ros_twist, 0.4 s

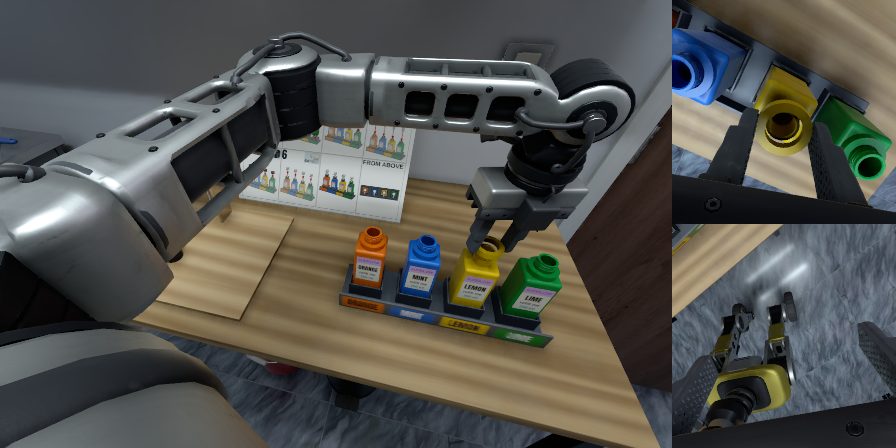R 310 -211 444, 0 0 -100, 0 -100 0, 110. L 481 49 164, 8 6 -99, 62 -78 0, 40. Base. Head 37 42. Camera 107 50 470, 59 45 -67, 60 -80 0

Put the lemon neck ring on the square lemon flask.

right_twist: {linear: {x: 0.000, y: 0.000, z: 0.000}, angular: {x: 0.00, y: 0.00, z: 0.00}}
right_gripper: {position: 0.110}
left_twist: {linear: {x: 0.000, y: 0.000, z: -0.046}, angular: {x: 0.00, y: 0.00, z: 0.00}}
left_gripper: {position: 0.029}
cmd_vel: {linear: {x: 0.000, y: 0.000}, angular: {z: 0.000}}
head: {pan: 0.00, tilt: 0.00}
